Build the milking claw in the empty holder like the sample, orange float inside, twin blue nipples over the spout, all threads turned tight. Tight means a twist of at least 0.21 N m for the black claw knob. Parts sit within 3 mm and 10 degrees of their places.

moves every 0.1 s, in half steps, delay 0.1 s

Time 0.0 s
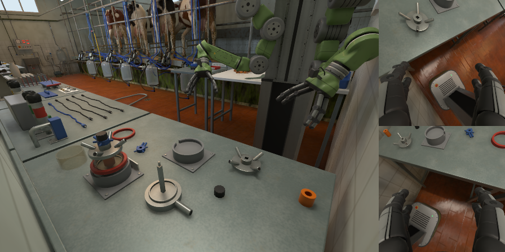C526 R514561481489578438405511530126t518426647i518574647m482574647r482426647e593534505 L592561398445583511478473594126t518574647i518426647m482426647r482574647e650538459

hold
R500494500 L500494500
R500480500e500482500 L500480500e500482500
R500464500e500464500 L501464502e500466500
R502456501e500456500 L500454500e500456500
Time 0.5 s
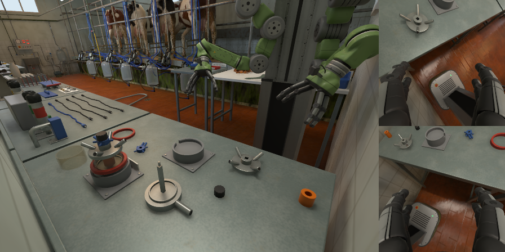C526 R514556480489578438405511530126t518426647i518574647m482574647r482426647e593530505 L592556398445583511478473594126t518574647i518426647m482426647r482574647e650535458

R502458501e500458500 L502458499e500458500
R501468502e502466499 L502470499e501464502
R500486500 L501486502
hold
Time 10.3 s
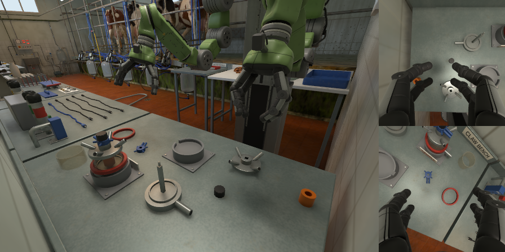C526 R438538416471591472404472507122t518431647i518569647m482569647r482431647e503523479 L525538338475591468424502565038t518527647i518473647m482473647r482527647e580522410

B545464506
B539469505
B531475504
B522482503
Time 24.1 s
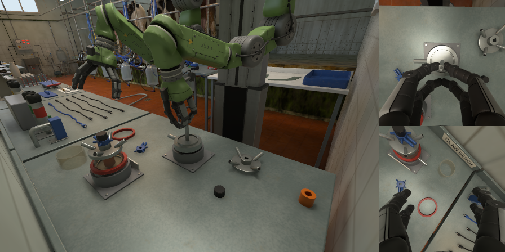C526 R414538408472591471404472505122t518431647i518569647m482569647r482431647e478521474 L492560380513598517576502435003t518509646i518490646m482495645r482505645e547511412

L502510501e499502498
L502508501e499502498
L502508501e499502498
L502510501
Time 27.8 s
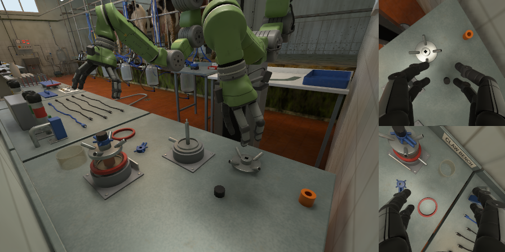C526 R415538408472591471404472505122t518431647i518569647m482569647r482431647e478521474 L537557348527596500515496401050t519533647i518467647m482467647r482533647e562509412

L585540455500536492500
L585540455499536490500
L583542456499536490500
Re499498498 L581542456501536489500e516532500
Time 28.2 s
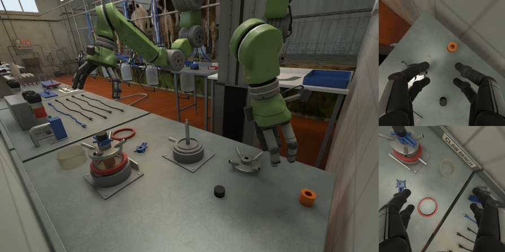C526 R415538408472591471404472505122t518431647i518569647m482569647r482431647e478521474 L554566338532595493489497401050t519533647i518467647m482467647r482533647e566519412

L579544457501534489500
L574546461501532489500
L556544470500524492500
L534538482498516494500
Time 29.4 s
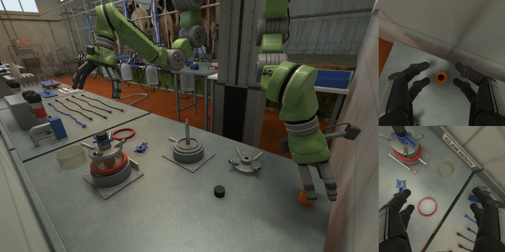C526 R415538408472591471404472505122t518431647i518569647m482569647r482431647e478521474 L572582329537592487465500406050t519533647i518467647m482467647r482533647e570526411

L502538501
L501524502498500501500
hold
hold
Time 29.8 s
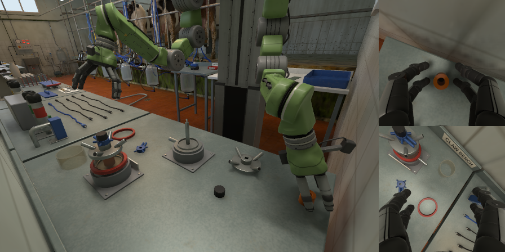C526 R415538408472591471404472505122t518431647i518569647m482569647r482431647e478521474 L572588329537592486465500406050t519533647i518467647m482467647r482533647e570527412

hold
hold
Lm500508500r500492500
Lm500510501r500490501
Lm500516496r500484496
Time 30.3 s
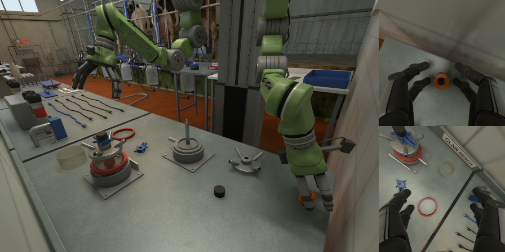C526 R415538408472591471404472505122t518431647i518569647m482569647r482431647e478521474 L572588329537592486465500406050t519533647i518467647m482473647r482527647e570527412

Lm500516495r500484495
Lm500516495r500484495
Lm500516494r500484494
hold
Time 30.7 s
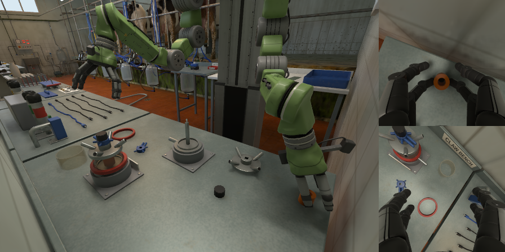C526 R415538408472591471404472505122t518431647i518569647m482569647r482431647e478521474 L572588329537592486465500406050t519533647i518467647m482479646r482521645e570527412

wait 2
L501474502
L497448505500502500500
L482424516500508500500
L466414526500516500500
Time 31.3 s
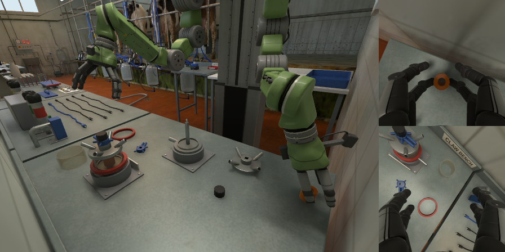C526 R415538408472591471404472505122t518431647i518569647m482569647r482431647e478521474 L572581329536592485464499407050t519533647i518467647m482479646r482521645e570525413

L447416540500524500500
L433428550502530499500
L424444557502534499500
L419456558502538499500
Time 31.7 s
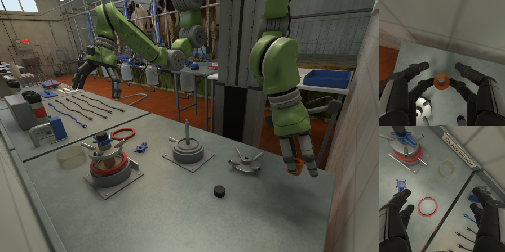C526 R415538408472591471404472505122t518431647i518569647m482569647r482431647e478521474 L560565337533592479447499415050t519533647i518467647m482479646r482521645e570522421

L417466559502538499500
L417472559502538501500
L417476561502538501500
L417476561501540502500
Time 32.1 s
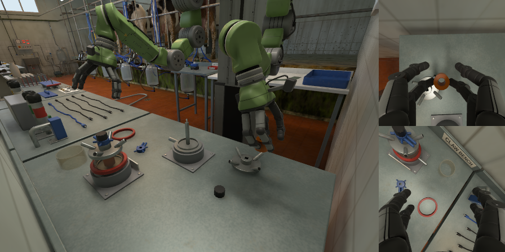C526 R415538408472591471404472505122t518431647i518569647m482569647r482431647e478521474 L542558349526592471426500432050t519533647i518467647m482479646r482521645e571521427

L417476561500540500500
L417476561502538499500
L417478561502538501500
L417478559502540501500
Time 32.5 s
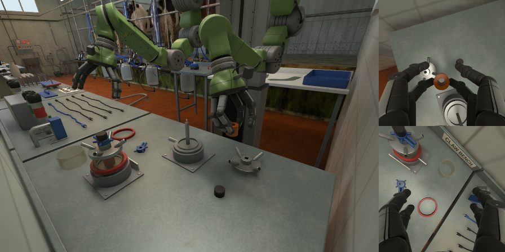C526 R415538408472591471404472505122t518431647i518569647m482569647r482431647e478521474 L525553361518592464411500455050t519533647i518467647m482479646r482521645e571519428

L417480559502540501500
L417480559501538502500
L417484559501538502500
L423490557502536499500
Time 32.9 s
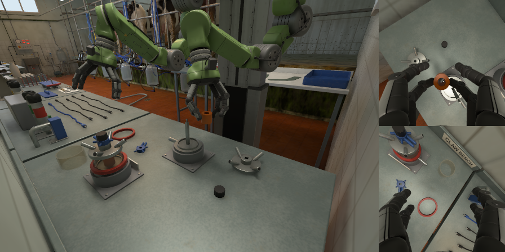C526 R415538408472591471404472505122t518431647i518569647m482569647r482431647e478521474 L507548373507592461402500482050t519533647i518467647m482479646r482521645e567518428

L440502544502528499500
L461512530501520502500
L482512516501510502500
L495502505501504502500
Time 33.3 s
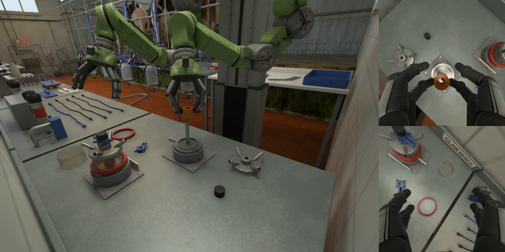C526 R414538408472591471404472505122t518431647i518569647m482569647r482431647e478521474 L495549381500592460400500500050t519533647i518467647m482479646r482521645e564518428

hold
hold
L502500501
L503502503498500499500
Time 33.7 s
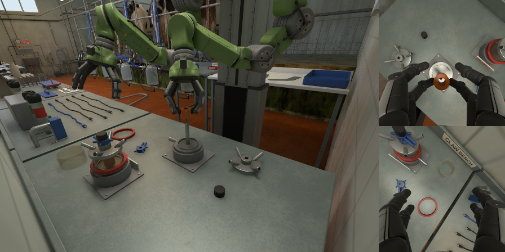C526 R415538408472591471404472505122t518431647i518569647m482569647r482431647e478521474 L495550381499592461400500501050t519533647i518467647m482479646r482521645e564518428

L504504505496500499500
L504508505496500499500
L502508501
L502510501
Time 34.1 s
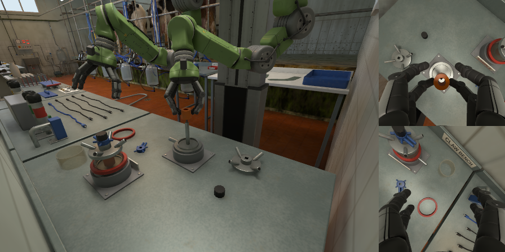C526 R414538408472591471404472505122t518431647i518569647m482569647r482431647e478521474 L495551381500591459400501501050t519533647i518467647m482479646r482521645e565519428

L502510501
L502510501
L502508499
L502510501
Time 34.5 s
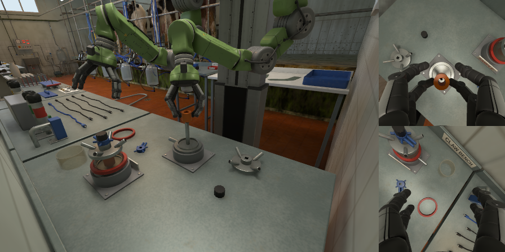C526 R415538408472591471404472505122t518431647i518569647m482569647r482431647e478521474 L495553381500591459400501501050t519533647i518467647m482479646r482521645e565520428

L502510501
L502510501
L502508501
hold
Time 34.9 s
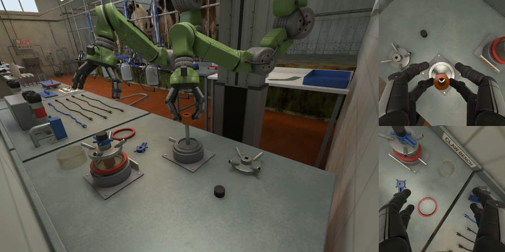C526 R415538408472591471404472505122t518431647i518569647m482569647r482431647e478521474 L495555381500591459400501501050t519533647i518467647m482479646r482521645e566521428

hold
hold
L502520501
L502540499
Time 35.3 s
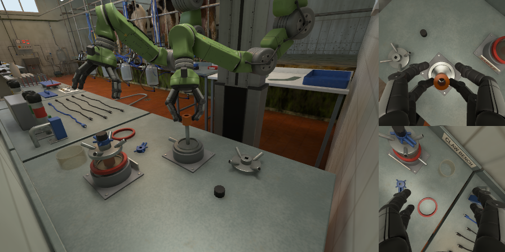C526 R414538408472591471404472505122t518431647i518569647m482569647r482431647e478521474 L495556381500591459400500501050t519533647i518467647m482479646r482521645e566521429

L501558502
L501564502
L502562501
L502554501
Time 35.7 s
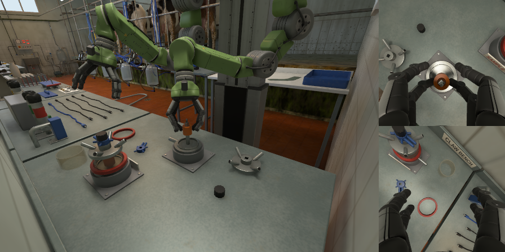C526 R415538408472591471404472505122t518431647i518569647m482569647r482431647e478521474 L495569381501591459400501500050t519533647i518467647m482479646r482521645e568525429

L502538501
L502522501
L502508501
hold
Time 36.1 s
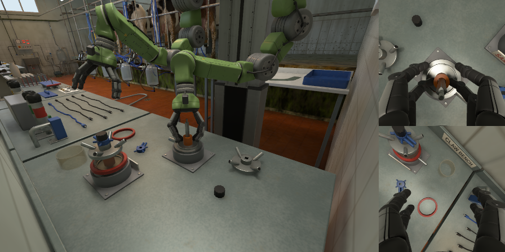C526 R414538408472591471404472505122t518431647i518569647m482569647r482431647e478521474 L495576381500591459400501501050t519533647i518467647m482479646r482521645e568526429

L502500501
hold
Lm500493500r500507500
Lm500489500r500511500
Lm500489500r500511500
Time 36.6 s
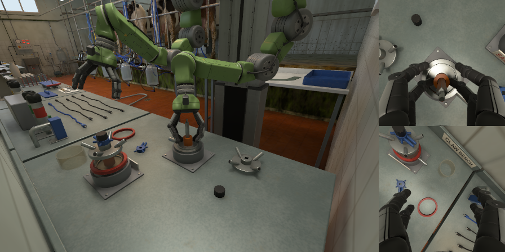C526 R415538408472591471404472505122t518431647i518569647m482569647r482431647e478521474 L495576381500591459400500501050t519533647i518467647m482475645r482525645e569526429

Lm500488500r500512500
Lm500493501r500507501
Lm500497501r500503501
Lm500501501r500500501
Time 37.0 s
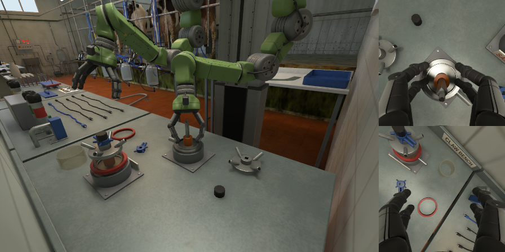C526 R414538408472591471404472505122t518431647i518569647m482569647r482431647e478521474 L495576381500591459400500501050t519533647i518467647m482466647r482535646e569526429

hold
Lr500499500
Lr500499500
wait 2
R503514510497514497500 L500474500i500501500
R503532518496528493500 L500444500t500495499i500508498m500508499r500492499
R506552527493546490500 L501412502t500498500i500502500m500502500r500498500
R507564533490558488500 L502392501500498500500t500496499i500506499m500506499r500495499
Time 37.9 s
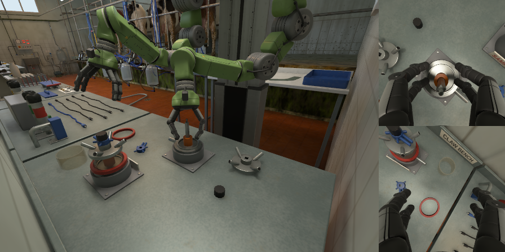C526 R415544411471592474406477524122t518431647i518569647m482569647r482431647e481523476 L495566381500591459400500501043t519530646i518471646m482470646r482531646e567524429

R506574538488564487500 L501380496499490504500t500501501i500498501m500499501r500500501
R505576540489566489500e517510518 L501378487501478510500m500499500e463472487
R507578540489568489500 L499386473502454522500
R507580540487568491500 L495400460501432533500
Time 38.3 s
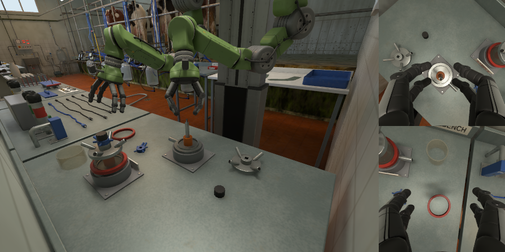C526 R415558418469593480422487561122t518431647i518569647m482569647r482431647e487527483 L495544380499591459401494490045t519531647i518470647m482469647r482531647e561517427

R506584538486566494500 L493428454503420539500
R505580534488562495500 L495452452503416541500
R506570527491548496500 L495474452504414543500
R505554517493530498500 L494484450504412543500
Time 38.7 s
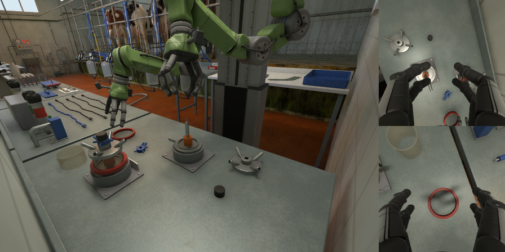C526 R416575426466593487458498591122t518431647i518569647m482569647r482431647e492530488 L493531370497591460427470438046t519531647i518470647m482469646r482531647e556509423

R505532509498514499500 L494494450504414543500
R503510503 L495500452503414541500
L495504454506414542500
L498506455506414542500
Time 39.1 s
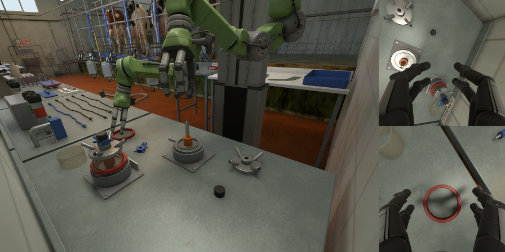C526 R416581428466593488467500594122t518431647i518569647m482569647r482431647e493530489 L491530359495592460489460409046t519531647i518470647m482469646r482531647e554507418

L501508458506414542500
L504506462506414542500
L504506463507414542500
L507508465509414541500
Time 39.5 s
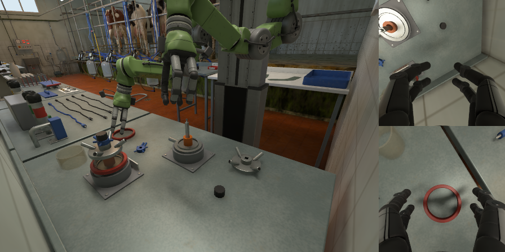C526 R416581428466593488466500594122t518431647i518569647m482569647r482431647e493530489 L491532350492592461555471422046t519531647i518470647m482469646r482531647e553505415

Re499498498 L510508468509414541500e501502487
L513508471509412541500
L515508473509412541500
L515508473511414540500
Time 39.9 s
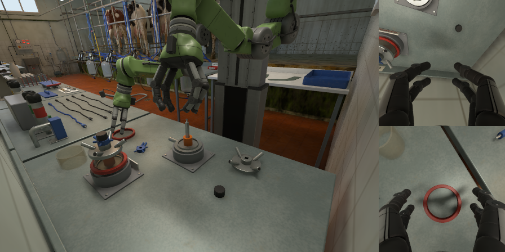C526 R416581428466593488466500594122t518431647i518569647m482569647r482431647e493530489 L493534343489592462595499470046t519531647i518470647m482469646r482531647e554505413

L516508475511414540500
L516508477513414538500
Re500514500 L519506480513414538500
L519506480513414540500
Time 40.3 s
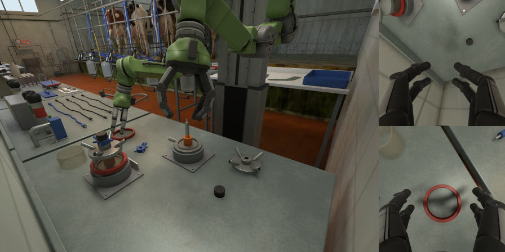C526 R416581428466593488466500594122t518431647i518569647m482569647r482431647e493531489 L496536338487592463591526532046t519531647i518470647m482469646r482531647e556504412

L520508482513414540500
L522508481515412539500
L524508483515412539500
L524508483515414539500
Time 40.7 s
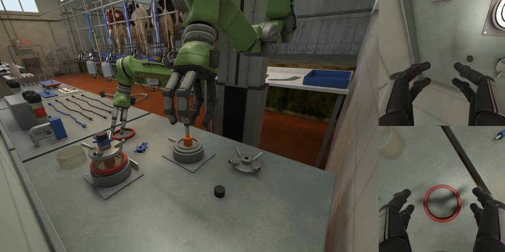C526 R416581428466593488466500594122t518431647i518569647m482569647r482431647e493531489 L500537333484592464544540581046t519531647i518470647m482469646r482531647e558503412

L525508485517414537500
L525506487517414537500
L527508486519414536500
L528508488519414538500
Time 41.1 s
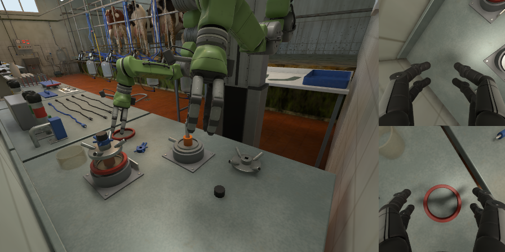C526 R416581428466593488466500594122t518431647i518569647m482569647r482431647e493531489 L504539330482592464478532592046t519531647i518470647m482469646r482531647e561501412

L526506489519416536500
L526508491518420534500
L521504492514434527500
L515504496510452520500
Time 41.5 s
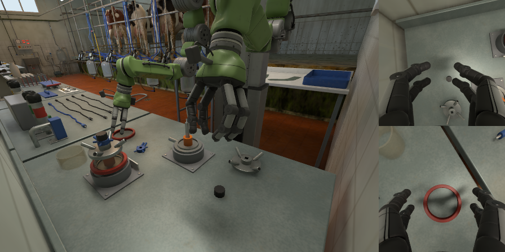C526 R416581428466593488466500594122t518431647i518569647m482569647r482431647e493531489 L510541327479591465421505561046t519531647i518470647m482469646r482531647e563500413

L510502497505474511500
hold
hold
hold
